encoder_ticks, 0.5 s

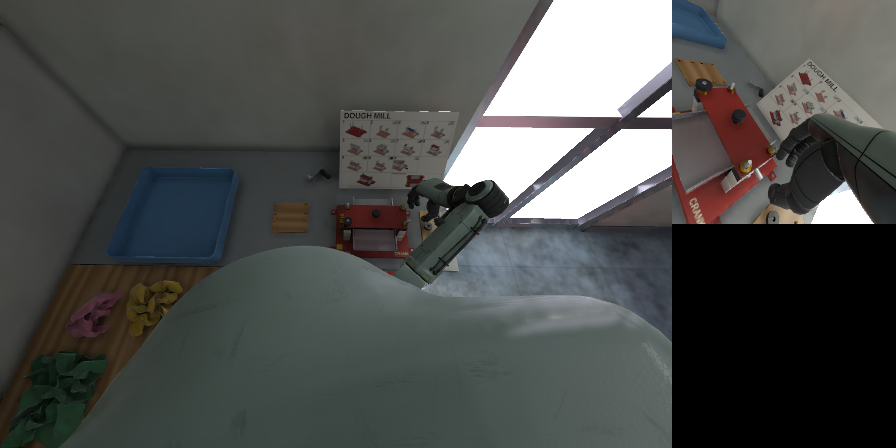R joints 67 19 97 36 -101 -60, 392 -423 969, 0 1 -100, 100 9 0, 37, tips 19 28 149, 31 84 150, 8 85 149, -13 49 80. Torso joints 739. Base. Camera 89 -22 1699, 43 -15 -89, -34 -94 0
2812,2266,3151,2456,900,1364,37,19,28,149,31,84,150,8,85,149,-13,49,80,739,0,0,2048

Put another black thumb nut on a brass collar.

2859,2381,2840,2469,952,1098,38,19,27,148,30,84,150,8,85,149,-13,49,80,739,0,0,2048
